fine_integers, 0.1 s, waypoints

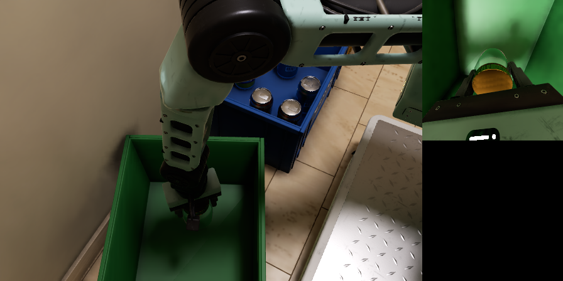R 588 146 160, 0 0 -100, 68 73 0, 69. Camera 369 382 987, 29 -42 -86, -87 -49 -5
58836,14637,15988,-11448,-29224,41,6943

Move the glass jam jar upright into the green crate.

58875,14747,12162,-11391,-29239,-49,5800
